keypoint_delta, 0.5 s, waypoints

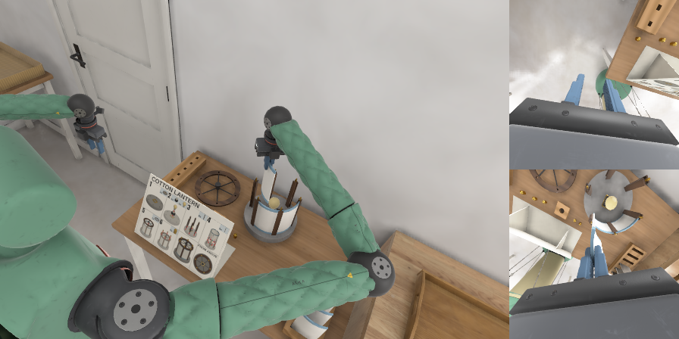R 139 769 743, 0 100 0, 98 0 20, 4. L -549 901 892, 0 100 0, 90 0 -44, 36. Base. Camera 1981, 8 73 68, 99 -11 0

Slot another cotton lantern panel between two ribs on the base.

R472523565495501502505501496 L499500500501500500501500500
